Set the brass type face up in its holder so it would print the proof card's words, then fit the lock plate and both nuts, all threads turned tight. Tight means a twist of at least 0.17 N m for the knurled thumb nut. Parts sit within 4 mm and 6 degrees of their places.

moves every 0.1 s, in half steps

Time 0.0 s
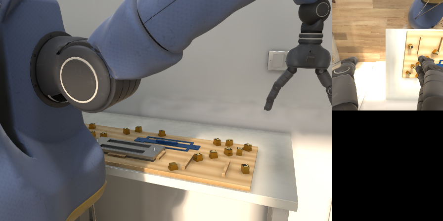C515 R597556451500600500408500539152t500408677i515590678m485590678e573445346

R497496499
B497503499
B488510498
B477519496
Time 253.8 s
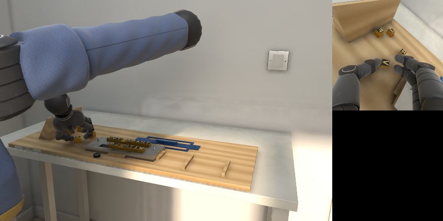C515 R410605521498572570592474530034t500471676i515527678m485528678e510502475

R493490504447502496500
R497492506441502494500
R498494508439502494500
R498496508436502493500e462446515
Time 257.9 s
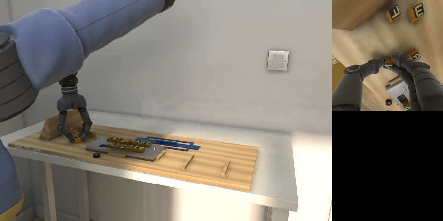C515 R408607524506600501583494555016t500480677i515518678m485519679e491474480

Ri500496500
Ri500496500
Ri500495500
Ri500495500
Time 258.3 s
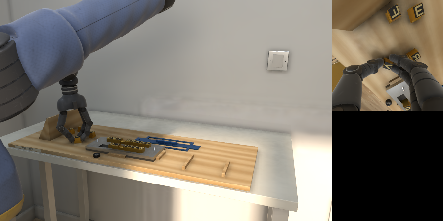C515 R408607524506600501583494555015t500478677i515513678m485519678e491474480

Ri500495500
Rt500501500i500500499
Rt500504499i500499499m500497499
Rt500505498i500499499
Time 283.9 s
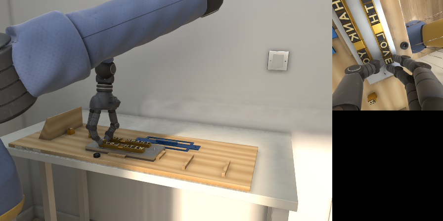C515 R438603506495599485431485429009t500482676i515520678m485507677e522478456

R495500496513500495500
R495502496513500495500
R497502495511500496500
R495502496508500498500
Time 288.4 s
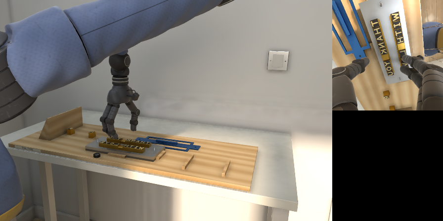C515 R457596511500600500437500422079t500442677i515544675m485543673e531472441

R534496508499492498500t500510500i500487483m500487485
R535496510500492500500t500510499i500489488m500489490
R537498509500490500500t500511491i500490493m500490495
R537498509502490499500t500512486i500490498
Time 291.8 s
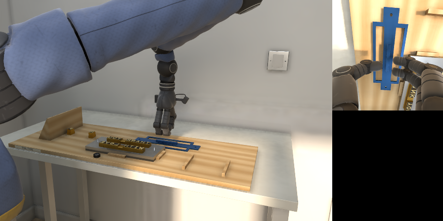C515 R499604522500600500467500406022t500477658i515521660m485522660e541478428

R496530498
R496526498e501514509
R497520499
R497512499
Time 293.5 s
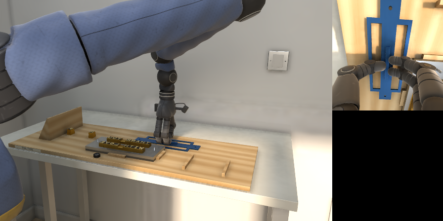C515 R499611521500600500466500406003t500485659i515511661m485511660e541481430

Rt500501499i500498499m500499499
Rt500502498i500497498m500498498
R497496499
R497486499i500497499
R494474497t500503498m500497499
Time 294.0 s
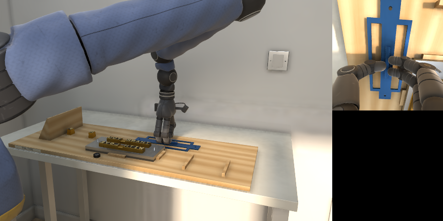C515 R499611521500600500466500406003t500485658i515511660m485511659e541481430

R479458491t500504498i500497499
R461450483i500496498
R435460471t500505497i500495498m500496498
R413478460t500506497e489484509
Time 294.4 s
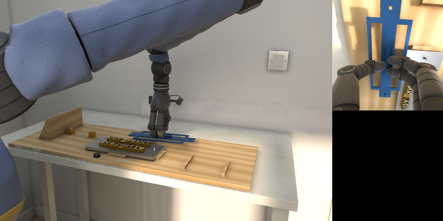C515 R494603519500600501466500406003t500485659i515511660m485511660e541477428

R392490453m500495498e482488522
R382494448t500507496i500494497e481492527
R388500445
R395506445t500522489i500496498m500498499
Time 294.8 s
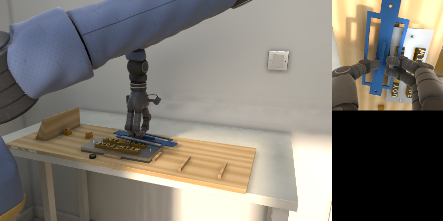C515 R471601509501600501465502406012t500471665i515506658m485506658e537473433

R424504456i500498499
R454500471497498502500
R477500483
R488502491t500514492
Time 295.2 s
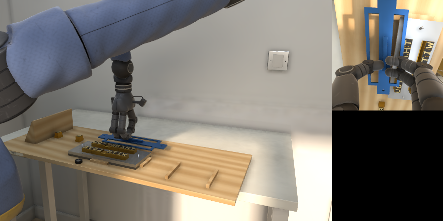C515 R460601504501600501466501406002t500480662i515504657m485505657e535473436

hold
hold
hold
R494500494
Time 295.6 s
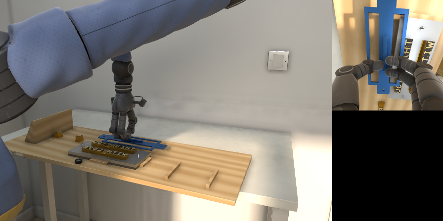C515 R460601504500600501466501406002t500480662i515504657m485505657e535474436

R496500500
R497500502t500513492
hold
hold
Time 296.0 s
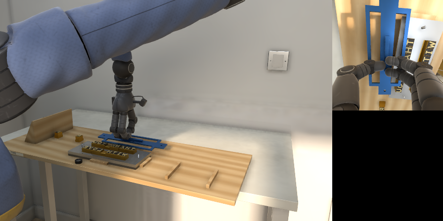C515 R460601505500600500466500406000t500484660i515504657m485505657e534474437

R497498499500500500500
hold
hold
Rt500509496i500498500m500498500
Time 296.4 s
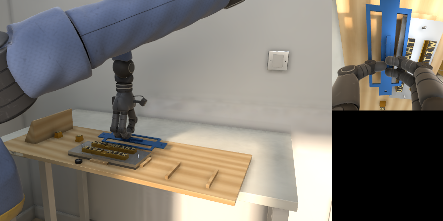C515 R461601506500600500466500406000t500486659i515504657m485505657e534474437

hold
hold
hold
R496502493496500500500
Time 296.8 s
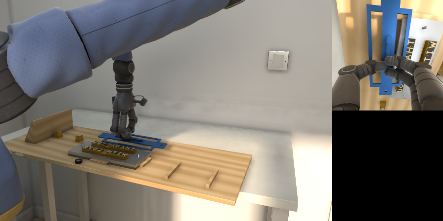C515 R461601506500600500466500406000t500487659i515502657m485503657e534474437

R495504496492500502500
R495506496489500504500
R495508496487500505500
R497510495484500504500
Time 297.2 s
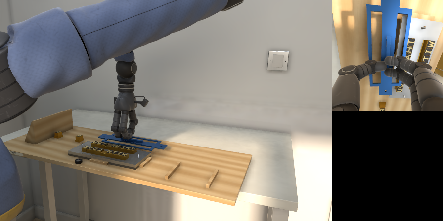C515 R461602506497600492466492406000t500487659i515502657m485503657e533475439

R497512495482500505500
R495512496482500505500
R495512496482500505500
R495510496482500505500
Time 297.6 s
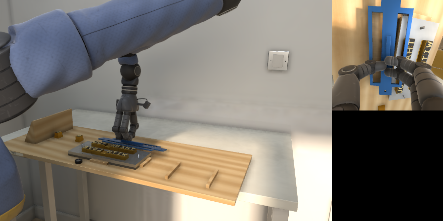C515 R461605506493598480466479408000t500486660i515502657m485503657e531477444

R494508494485500506500t500509494
R494506494487500505500
R496504493489500504500
R494502494492500502500
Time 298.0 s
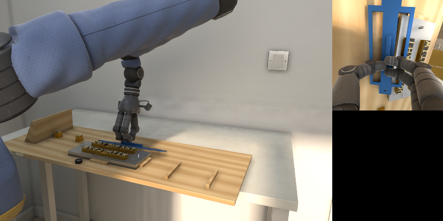C515 R461607506490595471467470411000t500486660i515502657m485503657e529480448

hold
hold
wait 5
R496498493t500508495i500501500m500501500
R497496495t500501497i500508501m500508501
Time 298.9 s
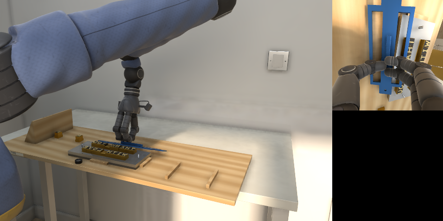C515 R461607506490595471467469411000t500486660i515503657m485504657e529480449

Rt500494499i500516503m500515503
Rt500491500i500517502m500517502
R498498497t500492501m500513502
Rt500496500m500506501
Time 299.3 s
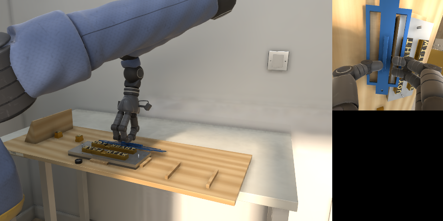C515 R460606505490595471467469411019t500478660i515519660m485520660e529480449

Rt500499499
hold
R503498498498500501500
R508498498497500502500e500498500
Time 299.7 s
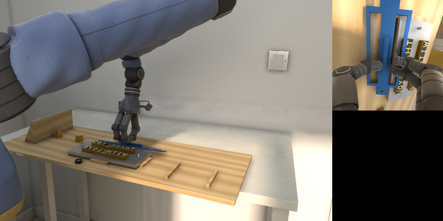C515 R461606505489595470467468411022t500477659i515521660m485522660e529480449

R516498495495500503500
R521498493495500503500
R518500492494500501500e501498497
R511500496496500500500e492488502
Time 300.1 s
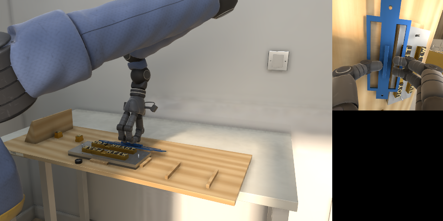C515 R465607504487593466468463413022t500477659i515521660m485522660e529479448

R503496498e493490504
Re498498501
hold
R497500499
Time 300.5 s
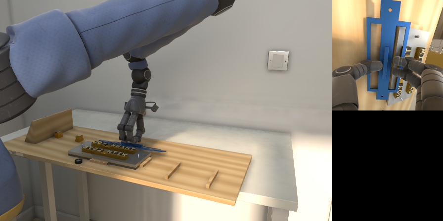C515 R466607504487593465468463413022t500477659i515521660m485522660e528477448

Rt500503500i500498500m500497500
R497500502503504498500t500503499i500499500m500498499
R498500504506508499500t500503500i500498501m500497500
R498500501t500502499i500499500m500498499
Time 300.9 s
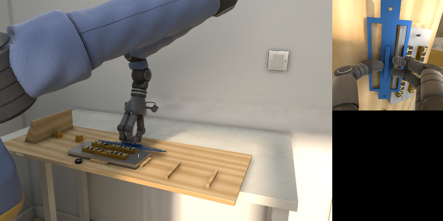C515 R466607505487594468465466413017t500480658i515520660m485519660e530478447

R499502498502502499500t500501500i500499500m500499500
R497502499t500501499i500498499m500498499
Rt500500501i500499500m500500501
R496498498
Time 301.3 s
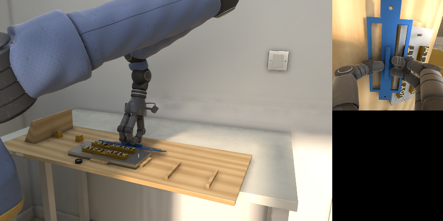C515 R466608505487594469464466413015t500480658i515518660m485518660e530479446

hold
hold
Rm500500499
R498498501t500504500i500496500m500495499
Rt500505500i500495500
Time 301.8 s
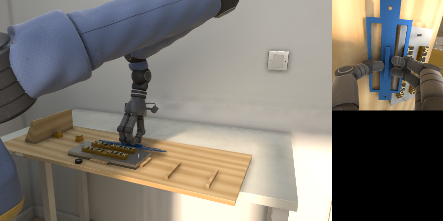C515 R466608504487594469464466413014t500481659i515518660m485518660e530479446

Ri500495500m500495500
Rt500504500i500495500m500495500
Rt500498500i500495500m500495500
Rt500499499i500499500m500500499
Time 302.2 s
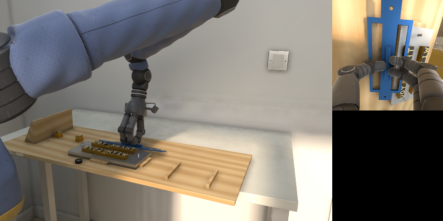C515 R466608505487594469464466413005t500485659i515513660m485513660e530479446

Rt500503498i500499499m500499499
Rt500504498
Ri500498499m500498500
Rt500503499
Rm500498499
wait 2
R496496500
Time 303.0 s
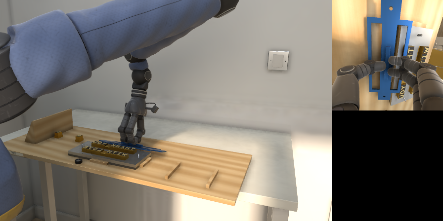C515 R466608505487594469464466413004t500485658i515511660m485511659e530479446

R495494503502500499500
R493490504503500498500t500503499i500498499
R495486503508500498500t500504498m500498499
R496480500515500494500i500497499m500497499
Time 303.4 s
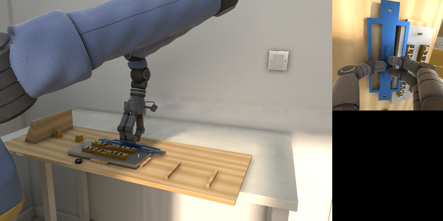C515 R465607506488595471464469412001t500486658i515510659m485510659e530478445

R495478496520500491500t500504498
R494476494524500489500t500503499i500497499m500498499
R494478494524500489500t500503499m500498499e515480466
R495482496522500490500t500503499i500497499m500497499e513482470
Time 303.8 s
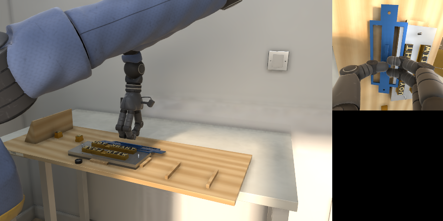C515 R465602505495599487462486408000t500491656i515507658m485508658e533473439

R496484498518500492500t500503499i500497499m500497500
R496488498513500495500t500503499i500497499m500497500
R496494498508500498500t500502500i500498500m500498500
Rt500498502i500501501m500501501
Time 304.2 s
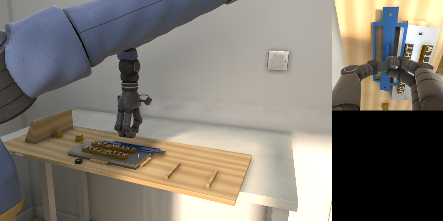C515 R465600505499600497462497408000t500492656i515506658m485506658e535471435

Rm500501501
Rt500499501
R497500499498500501500t500497501i500503501m500503501
R498502501494500501500t500493501i500508501m500508501
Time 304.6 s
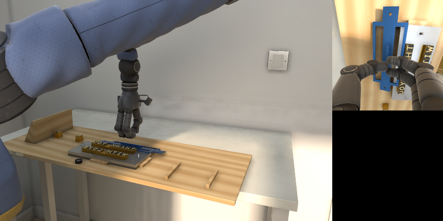C515 R465601505499600497462497408000t500490658i515507659m485507659e535472435

R499506503487500505500t500490501i500511501m500511501
R500510504483502507500
R500512504482502508500
R500510504483500507500
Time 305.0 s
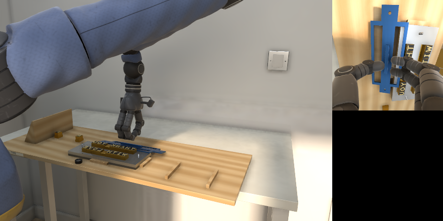C515 R465603506495599488461487409013t500481659i515517660m485517660e533474439

R499506503487500505500
R497504499490500503500
R496510498
R495514496
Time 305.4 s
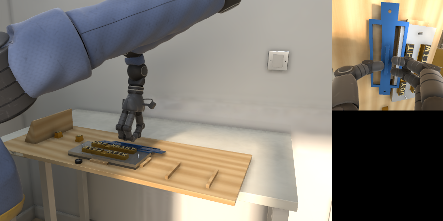C515 R465605506491597479462477410015t500480659i515518660m485518660e532476442

R497516495
R497514495
R496510498
R496506498
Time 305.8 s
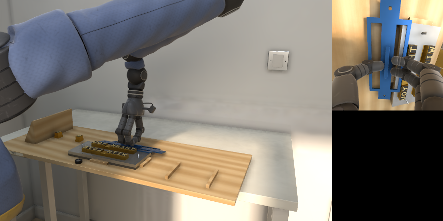C515 R465609505491597479462477410015t500480659i515518660m485518660e532479443

hold
R499500498
hold
R497498499
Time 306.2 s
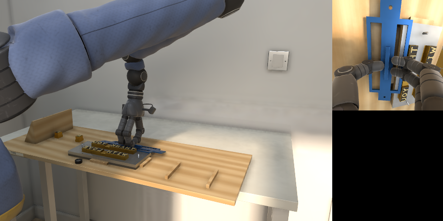C515 R465609505491597479462477410015t500480659i515518660m485518660e533479443

Rt500506500i500495500m500495500
R496500498
Rt500505500i500495500m500495500
Rt500499500i500495500m500494500
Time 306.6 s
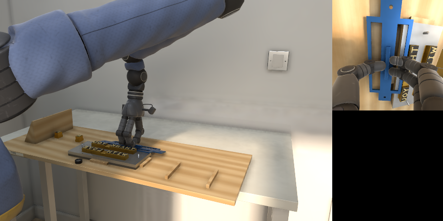C515 R465610505491597479462477410006t500484659i515513660m485513660e533479443

R496500498500502500500i500495500m500495500
Rt500502498i500498498m500498498
Rt500508495i500496496m500496496
Rt500513493i500493495m500492495
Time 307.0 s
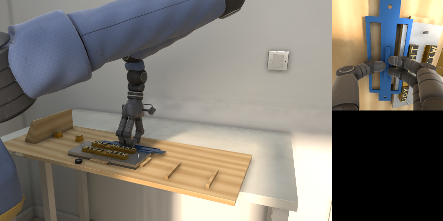C515 R465610505491597479462477411004t500484657i515511659m485511660e533480443

Rt500513493i500492495m500491495
Ri500491496
Rm500490495
hold
R498498497500498500500
Re498496501
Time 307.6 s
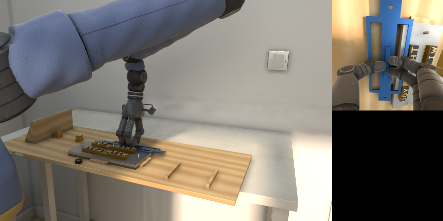C515 R465610505491597479462477410003t500485658i515511659m485511659e533479443

hold
R496498498
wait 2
R497494499
R497492499
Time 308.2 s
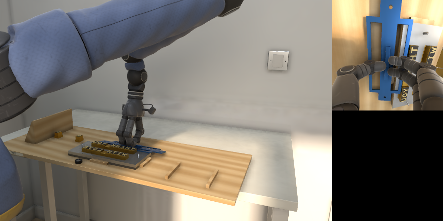C515 R465609505491597479462477410003t500485658i515511659m485511659e532478443

R497490499
R498488501
R497486502
R497486502
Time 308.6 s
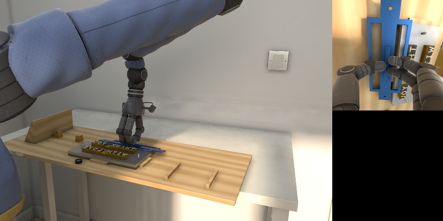C515 R465607505491597479462477410003t500485658i515510660m485510660e532477443

R498490501
hold
hold
hold
R497494499502500499500
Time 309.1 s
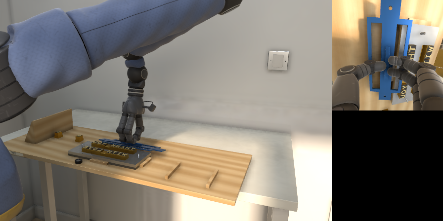C515 R465607506491597479462477410003t500485658i515510660m485510660e532477443

R495492499505500497500
R495486499509500495500
R495480499512500493500
R493476500518500492500
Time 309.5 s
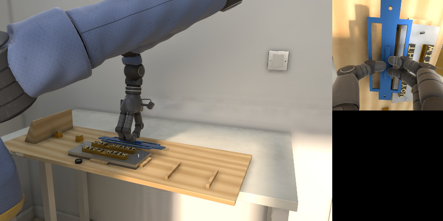C515 R465604506495599486462485409003t500485658i515510660m485510660e533475440

R490474499520500491500
R490476499518500492500
R493480500516500491500
R496486500510500494500
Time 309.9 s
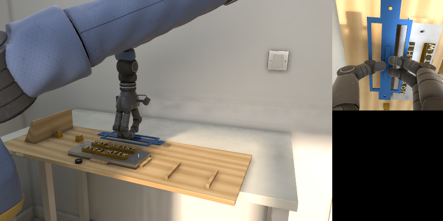C515 R464601506500600498461498408003t500485658i515510660m485510660e534472436

R496490500505500497500
hold
R497496499502500499500
hold
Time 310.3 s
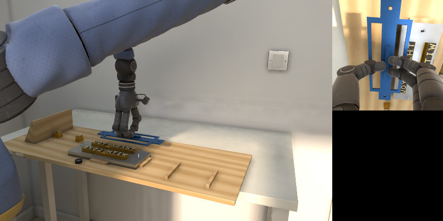C515 R464600506502600501461501408003t500485658i515510660m485510660e534471436

hold
R492496493
R486496487
R474496475e499496498
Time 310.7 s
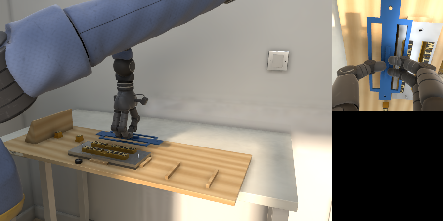C515 R462600505502600501461502408003t500485658i515510660m485510660e534471436

R463496464e497494499
R454498452e497496502
R448500445e496500505
R450500448e495500507
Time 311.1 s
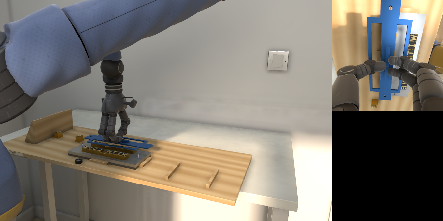C515 R453600494502600501461502408003t500485658i515510660m485510660e532469437

R458502459
R471502473
R480504481
hold
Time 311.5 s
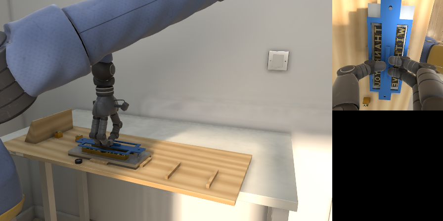C515 R447601489502600501461502408003t500485658i515510660m485510660e531469439

R495498496
hold
hold
R496502500
R496508500
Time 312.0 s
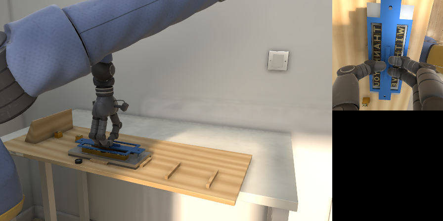C515 R447601489502600501461502408003t500485658i515510660m485510660e531470439

R497510499
R497506499
R497504499
R497502499
